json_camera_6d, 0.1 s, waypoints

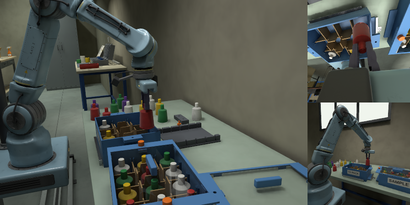R -29 7 862, 5 97 24, 29 22 -93, 15. Base. Camera 401, -4 -97 -25
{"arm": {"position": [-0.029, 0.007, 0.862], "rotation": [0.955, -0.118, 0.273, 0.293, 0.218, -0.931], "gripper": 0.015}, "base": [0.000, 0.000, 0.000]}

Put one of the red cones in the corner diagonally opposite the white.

{"arm": {"position": [-0.028, 0.021, 0.865], "rotation": [0.955, -0.109, 0.277, 0.295, 0.226, -0.928], "gripper": 0.000}, "base": [0.000, 0.000, 0.000]}
